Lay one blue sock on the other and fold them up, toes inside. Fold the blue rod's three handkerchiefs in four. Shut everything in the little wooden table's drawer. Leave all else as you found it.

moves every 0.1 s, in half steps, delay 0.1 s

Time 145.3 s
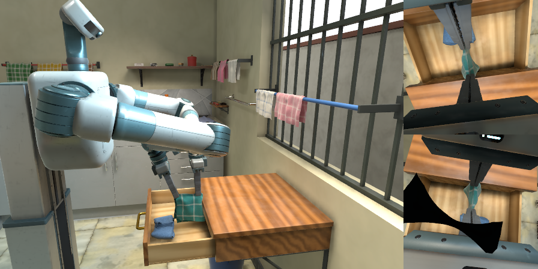C513 R473627506535594505515500401003e509547446 L496627510505600501484500599002e474541590

R498498498500500498500
hold
hold
hold
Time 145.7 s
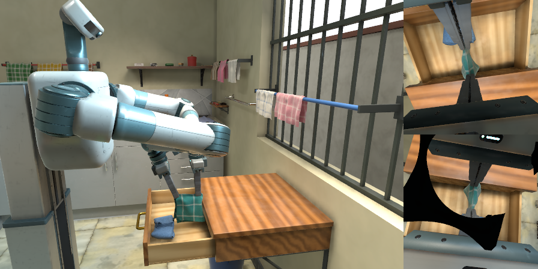C513 R473627506535593505515500401003e509547446 L496627510505600501484500599002e474541590

R498502498 L499502496
R499508496 L501508494500500498500
R500518490 L502518488
R503528484 L503528484
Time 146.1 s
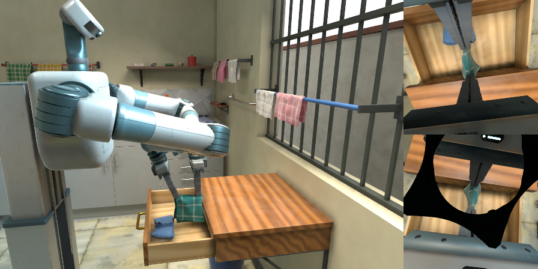C513 R473628506536593505515500401003e509548446 L496628510505600501484500599002e474542590

R503536478 L503534478
R504538472502498500500 L505538470500500498500
R504534464e509512469 L506534462
R505530456 L505530456
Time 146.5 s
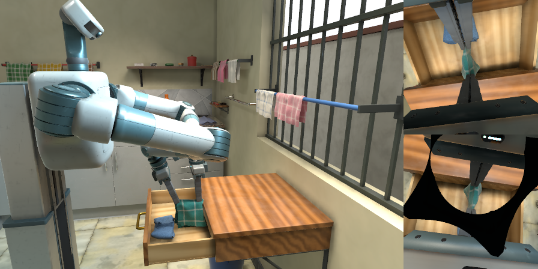C513 R474633503535593505516500401003e509551443 L497633507505600501485500599002e476545587

R506524450 L508524451
R507522446 L508522447
R508522447 L511524445
R508524447 L509526445
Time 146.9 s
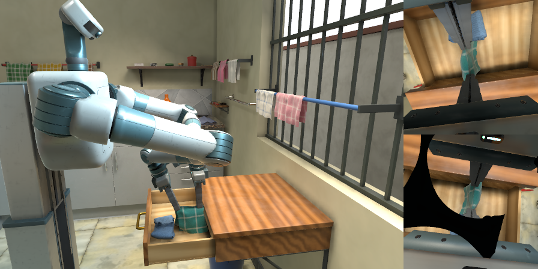C513 R474637497535593506516500401003e511552438 L498636501506600501485500599002e479549581

R506526448 L508524447
R504526450e509510459 L508526449
R506528450e506510460 L508528451
R508530453e506510460 L508532451
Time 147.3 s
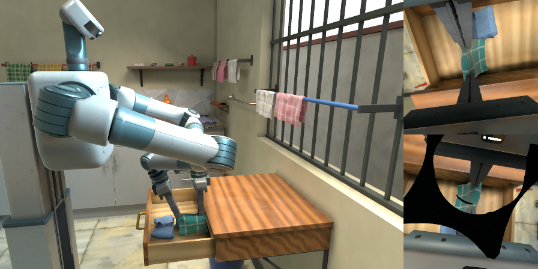C513 R476641488535593506516500401003e512555431 L500641492505600501484500599002e483553573

R508532451e507510459 L508532453
R508532453e505512458 L508532453
R508530453 L507532455
R508530453 L507534455
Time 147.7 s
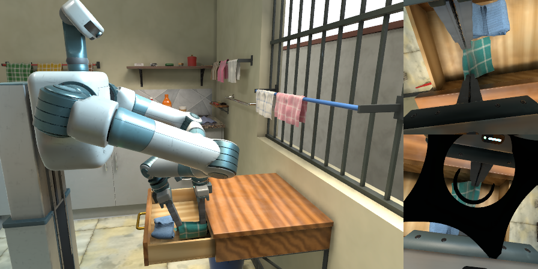C513 R477646481535593506516500401003e513556425 L501646484506600501485500599002e485557566

R507532455 L507534457
R507534455 L507536457
R507536457e494530446 L507538459
R507536459e490540438 L506538460
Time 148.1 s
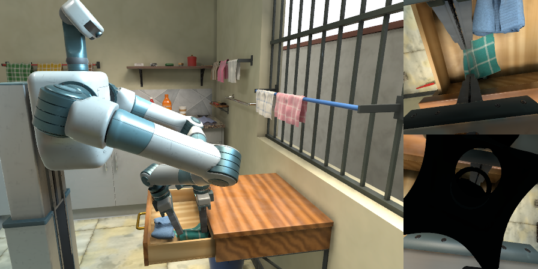C513 R479651474535593506516500401003e513559418 L502652478505600501484500599002e486561559

R506536462e487540441 L506536462
R505532468 L505532468
R504526476 L504526476
R501518484 L503518484
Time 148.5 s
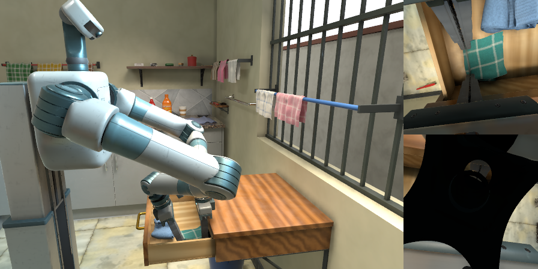C513 R480657469535593506516500401003e512564410 L503658472505600501485500599002e487565552

R502510490
hold
R498502498 L498502498
hold
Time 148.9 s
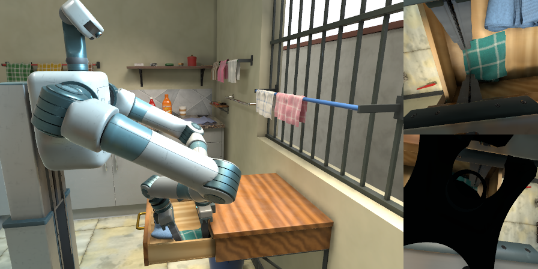C513 R480659467535593506516500401003e511566407 L504659471506600501485500599002e487567550

hold
hold
R499496496500500500513 L499500496500500500515
R500496490500500500514 L502498490
R502494486 L500496486
